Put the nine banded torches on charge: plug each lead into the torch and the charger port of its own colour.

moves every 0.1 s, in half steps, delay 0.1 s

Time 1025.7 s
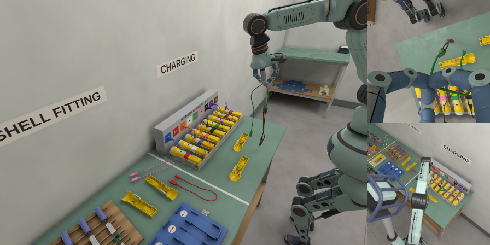C532 R587577445537593504408538491000t500495633i507503631m493502631e650513441

R497500490498502500500
hold
hold
hold
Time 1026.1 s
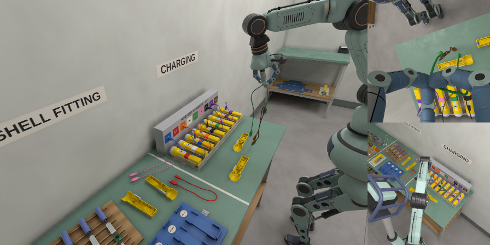C532 R587577443538593503408538492000t500495633i507503631m493502631e650513441

hold
hold
hold
hold
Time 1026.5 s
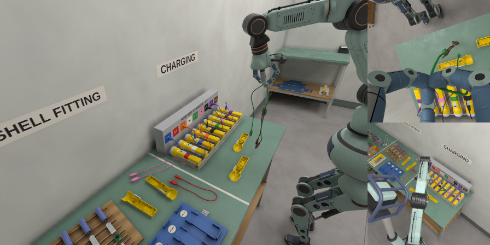C532 R587577443537593503408538492000t500495633i507503631m493502631e650513441

hold
hold
R506512501
R514524501
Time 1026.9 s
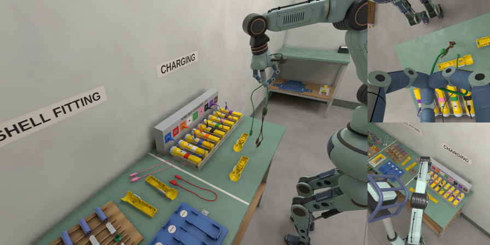C532 R587578443538593503408538492000t500495633i507503631m493502631e650513441

R520536504
R523544508
R525548514
R526552521
